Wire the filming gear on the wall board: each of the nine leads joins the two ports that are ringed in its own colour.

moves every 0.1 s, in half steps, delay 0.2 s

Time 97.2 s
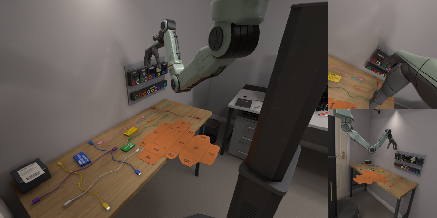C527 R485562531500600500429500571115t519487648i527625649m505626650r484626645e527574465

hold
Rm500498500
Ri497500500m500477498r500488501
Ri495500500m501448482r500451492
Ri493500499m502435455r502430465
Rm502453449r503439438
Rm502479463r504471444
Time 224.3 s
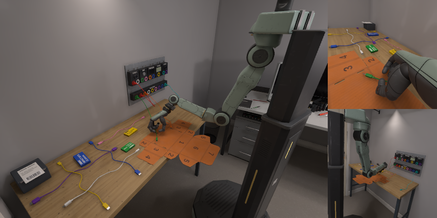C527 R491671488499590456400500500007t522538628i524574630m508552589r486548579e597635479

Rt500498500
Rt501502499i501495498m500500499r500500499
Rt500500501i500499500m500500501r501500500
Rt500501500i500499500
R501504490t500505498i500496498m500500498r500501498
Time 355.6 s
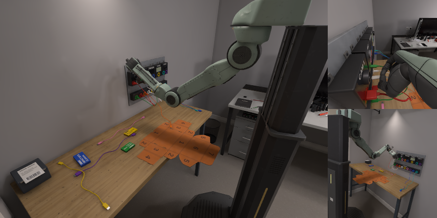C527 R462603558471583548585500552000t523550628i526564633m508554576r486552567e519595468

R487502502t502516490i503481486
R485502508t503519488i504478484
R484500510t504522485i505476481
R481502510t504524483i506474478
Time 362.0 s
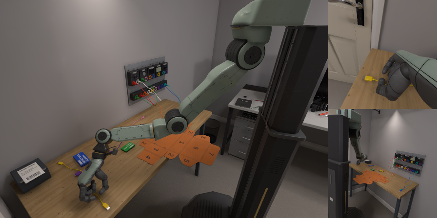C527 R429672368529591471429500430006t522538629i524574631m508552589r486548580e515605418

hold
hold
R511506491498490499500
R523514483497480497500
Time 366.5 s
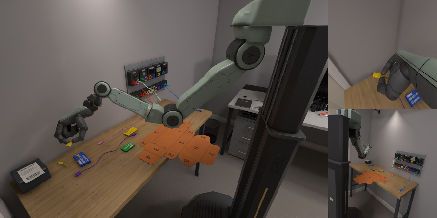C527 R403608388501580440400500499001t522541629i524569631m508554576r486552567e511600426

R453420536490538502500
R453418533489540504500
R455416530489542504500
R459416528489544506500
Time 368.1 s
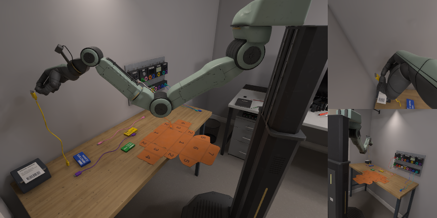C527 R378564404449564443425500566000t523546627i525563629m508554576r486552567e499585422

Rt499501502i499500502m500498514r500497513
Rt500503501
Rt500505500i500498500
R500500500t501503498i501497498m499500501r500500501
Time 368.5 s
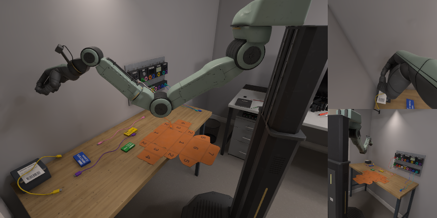C527 R378564404449565443425500566000t522546629i525564631m508552585r486549576e499585422

Rt500502499m500500497r500500496
Rm500500496r500500496
Ri500497499
R511504509501502498500t500500499i500499499
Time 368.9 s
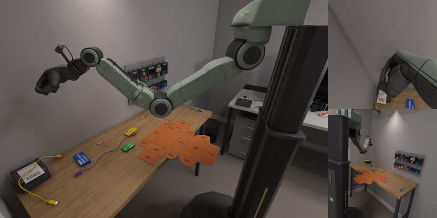C527 R378564404449565443425500566000t522548628i525563630m508552587r486549578e499585422

R527512521503506497500t500494500i499506500m500500501r500500501
R547520538505510494500t500488502i498514500m500500503r500500503
R565526551508512491500t500487501i498515500r500500504
R574530559509514489500m500500503
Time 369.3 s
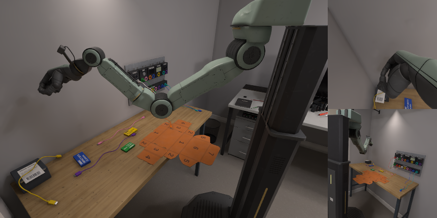C527 R382566408449566446427500569000t522545628i525566630m508552586r486549577e502589423

R576534558510514488500t500496499r500500501
R578536560510514488500
R577534561510516488500
R577534561509516487500
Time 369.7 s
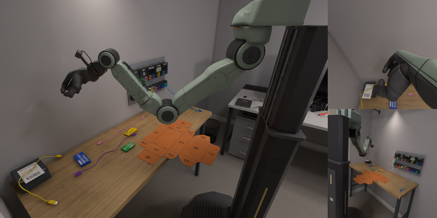C527 R398573421448573456435500576012t522534629i523579630m508552589r486549580e509599425

R579534561509514487500
R579536561509514487500
R578536560507514485500
R578536560506514487500
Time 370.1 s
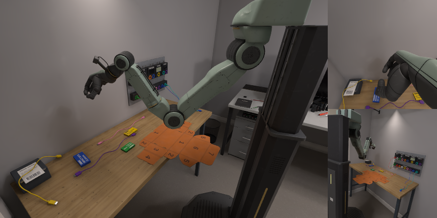C527 R416581435450580467445499583013t522534629i523579630m508552590r486549580e518607428

R579534561505514488500
R579534561505514488500
R579534561505514491500
R581536560505514491500
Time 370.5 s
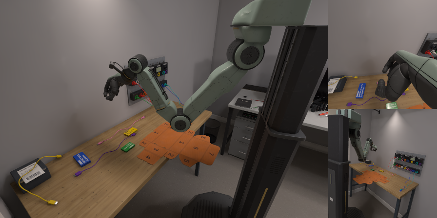C527 R433589449454585476454500589013t522534629i523579630m508552590r486549580e527614432

R581536560504514490500
R579536558502512491500
R579536558504512493500
R581536560504514493500
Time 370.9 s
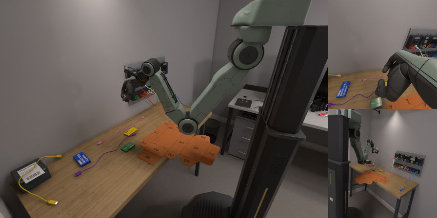C527 R451597462457589483464500593013t522534629i523579630m508552590r486549580e539621436

R581534560502514491500
R578534560502512491500
R575534557502512491500
R564530548502512494500
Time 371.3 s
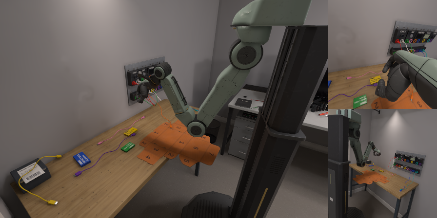C527 R469605476460591489473500596013t522534629i523579630m508552590r486549580e552626438

R549520535501508496500
R528512519501504496500
hold
hold
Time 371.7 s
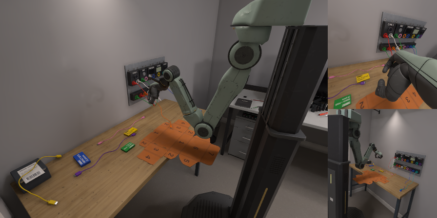C527 R482611486463592492480500598013t522534629i523579630m508552590r486549580e560628438

R500500500
hold
B499500502
B495500507
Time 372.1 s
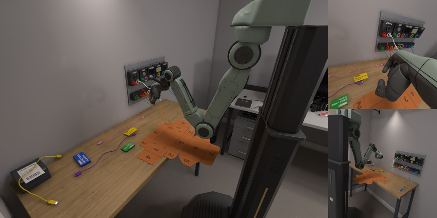C527 R482611486463593492480500598013t522534629i523579630m508552590r486549580e560628438

B490500515
B486500522
R503498497 B481500529
B477499535
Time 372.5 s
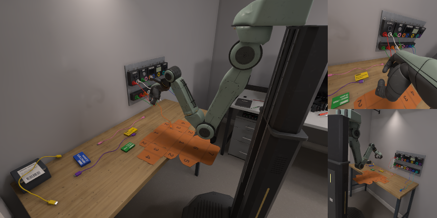C527 R483611482464593491477500597013t522534629i523579630m508552590r486549580e562628435

B473499542
B470499546
R501498498 B466498550
B463498556
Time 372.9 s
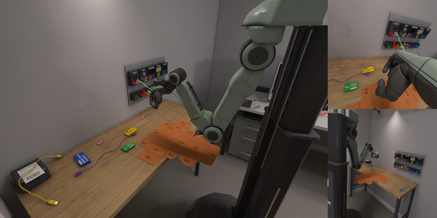C527 R487611464465593487466500594013t522534629i523579630m508552590r486549580e572628427

R501500498 B460498558
B459498561
B457497565
R500498500 B456497566
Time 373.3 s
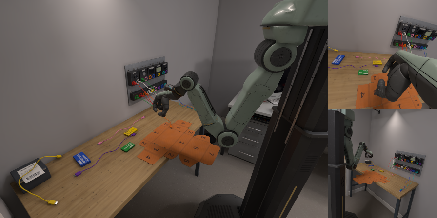C527 R497611439468593481450500587013t522534629i523579630m508552590r486549580e588628417

B456497566
B456497565
B456497565
B457497564
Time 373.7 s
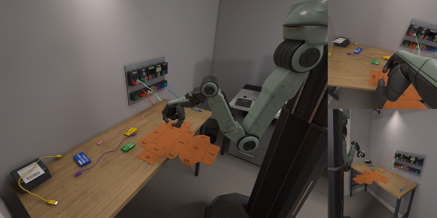C527 R514611412472593475433500575013t522534629i523579630m508552590r486549580e608628409

B459497561
B461497558
B463498554
B466498549
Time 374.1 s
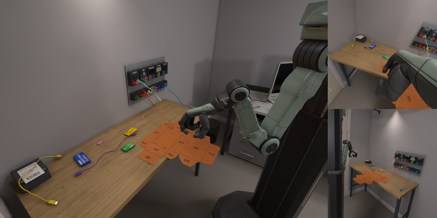C527 R536611390478593470420500560013t522534629i523579630m508552590r486549580e628628406

B469498546
R499500502 B473498540
B477499533
R497502500 B481499527
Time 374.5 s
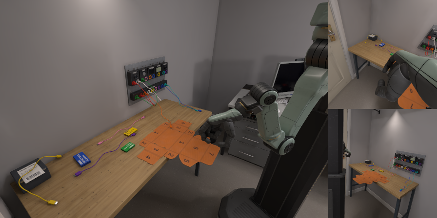C527 R556611377482593467412500547013t522534629i523579630m508552590r486549580e643628406

B486499522
R499502502 B491499515
B495499509
R497500500 B501499507
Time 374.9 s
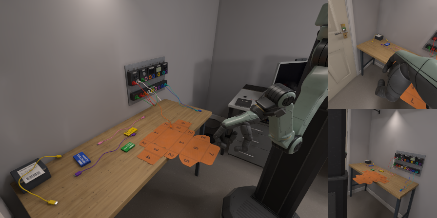C527 R566611372485593466408500540013t522534629i523579630m508552590r486549580e650628407

B510499513
B521500525
R497504495 B530500540
R497504492 B539501550
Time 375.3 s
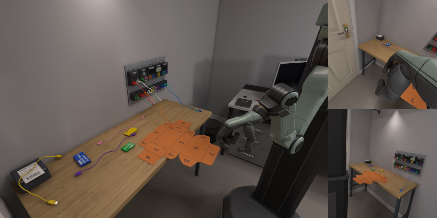C527 R566611369486593465407500538013t522534629i523579630m508552590r486549580e648628404

B546502558
B551503563
B554504565
B554504565
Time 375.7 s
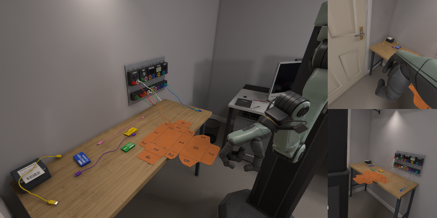C527 R562611339491593464403500524013t522534629i523579630m508552590r486549580e638628385

B552504562
B549503556
B543503548
B535503540
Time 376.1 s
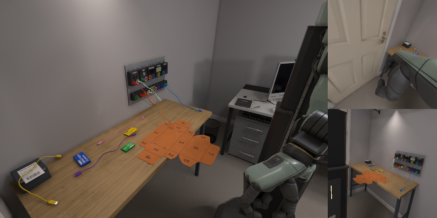C527 R564611300498593463400500506013t522534629i523579630m508552590r486549580e630628360

B525502529
B515502515
R499496507
R499498507 B501501497
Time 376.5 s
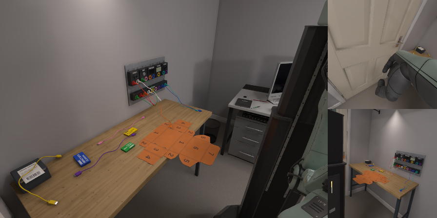C527 R569611278502593463400500495013t522534629i523579630m508552590r486549580e628628347

B501501493
B504501490
B506501486
B507501483
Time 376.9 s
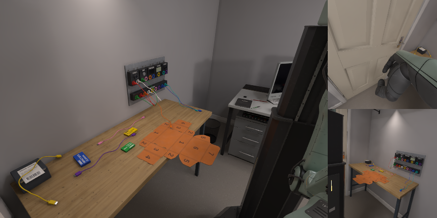C527 R568611279502593463400500495013t522534629i523579630m508552590r486549580e627628347

B508501480
R500498503 B509501476
B510501472
B512501469
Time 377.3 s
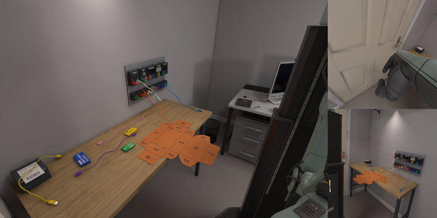C527 R561611280500593463400500500013t522534629i523579630m508552590r486549580e623628346

B513501467
R498500499500502500500 B515501462
R499500502 B516501458
B517500454
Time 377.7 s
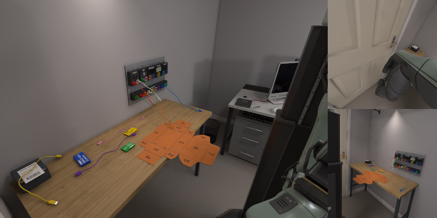C527 R549611284496593463400500510013t522534629i523579630m508552590r486549580e616628344

B518500451
B519500449
B520500445
B521500441
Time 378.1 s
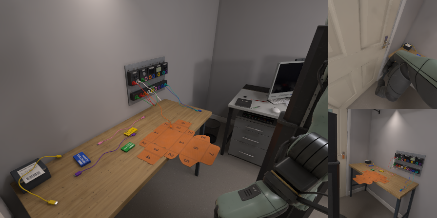C527 R533611292492593464403500523013t522534629i523579630m508552590r486549580e607628342

R499500502 B523499438
B524499435
B524499433
B525498431
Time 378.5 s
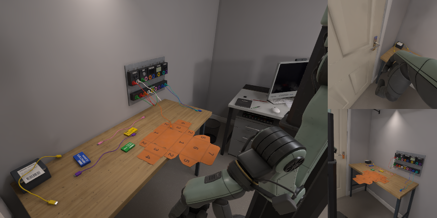C527 R514611304486593465407500538013t522534629i523579630m508552590r486549580e595628342

B526498429
B527498429
B527498428
B528497426
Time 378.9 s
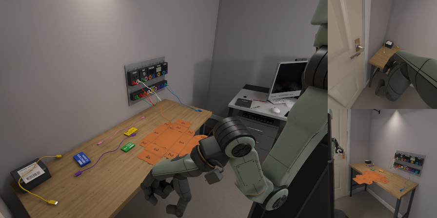C527 R495611323480593469416500555013t522534629i523579630m508552590r486549580e581628344

B528497425
B529497426
B529497427
B529497426
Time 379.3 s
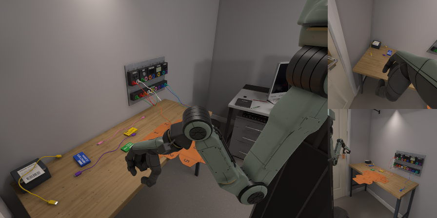C527 R478611347473593474430500571013t522534629i523579630m508552590r486549580e567628350

B529497427
B530497428
B530497428
B529497429
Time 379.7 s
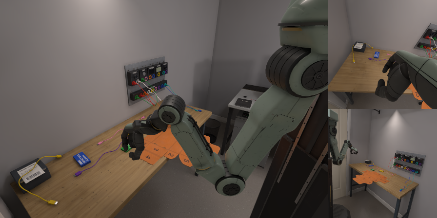C527 R466611376468593480448500585013t522534629i523579630m508552590r486549580e554628359

B529497430
B529497431
B529497432
B529497433
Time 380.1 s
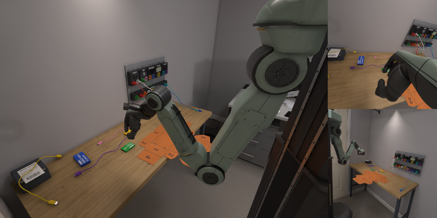C527 R462611408465593488468500595013t522534629i523579630m508552590r486549580e543628371

B528497434
B528497435
B527497436
B527497437
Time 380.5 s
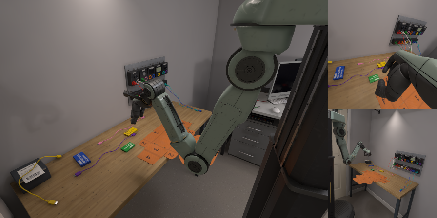C527 R463611438463593496489500599013t522534629i523579630m508552590r486549580e535628385

B526497439
B525497441
B524497443
B524498445
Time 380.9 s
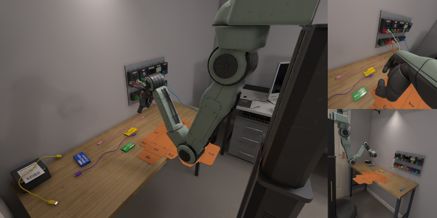C527 R471611465463593503509500600013t522534629i523579630m508552590r486549580e531628399

B523498448
B522498449
B521498451
B520498454
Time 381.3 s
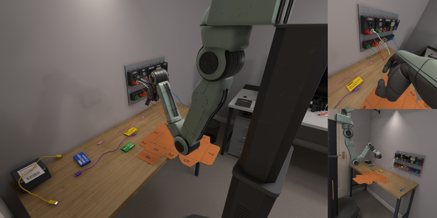C527 R482611488464593510527500596013t522534629i523579630m508552590r486549580e529628411

B519498457
B518498460
R498500499 B517498462
B516498465
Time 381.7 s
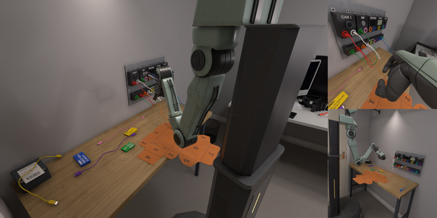C527 R495611506466593515542500591013t522534629i523579630m508552590r486549580e529628422

B514499468
B513499471
B512499472
B511499475
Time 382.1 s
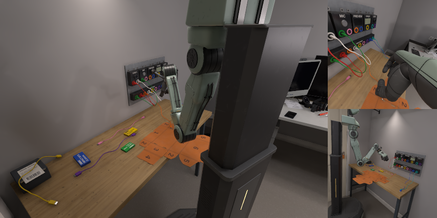C527 R506611517468593519552500585013t522534629i523579630m508552590r486549580e530628430

B509499479
B508499481
B507499483
R498498499 B505499486
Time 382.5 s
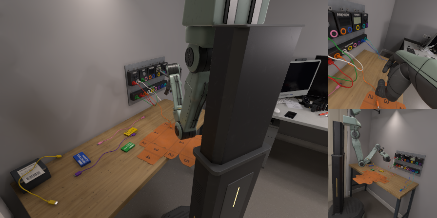C527 R514611525470593522558500581013t522534629i523579630m508552590r486549580e532628436

B504499489
B503499492
B501499495
hold
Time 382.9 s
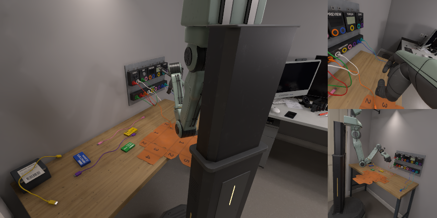C527 R518611528471593523562500579013t522534629i523579630m508552590r486549580e532628438

hold
hold
hold
hold
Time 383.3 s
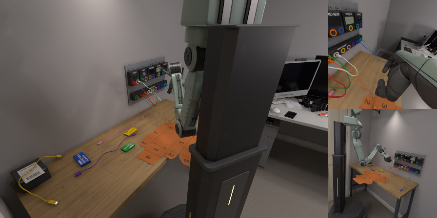C527 R519611528471593523562500579013t522534629i523579630m508552590r486549580e532628438

hold
hold
B500500500
R500510500e500510500
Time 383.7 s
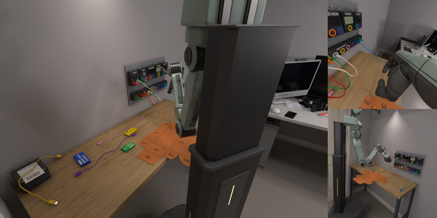C527 R519611528471593523562500578013t522534629i523579630m508552590r486549580e532628438

R500526500e500526500
R500540500e500538497
R500546500e501542496
R500544500e501542498
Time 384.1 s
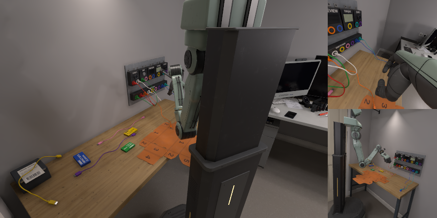C527 R519616528471593523562500578013t522534629i523579630m508552590r486549580e532633437

R500532500e498538509
R500514500e498522509
hold
hold
